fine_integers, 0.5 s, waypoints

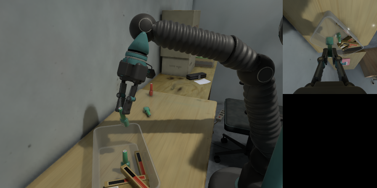R 157 574 167, -22 35 -91, -85 -53 0, 12. Camera -311 704 424, 85 -34 -40, -37 -93 0
15721,57410,16683,-25224,13928,5429,1198

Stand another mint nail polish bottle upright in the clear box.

13513,62233,15585,-21591,14879,8025,29
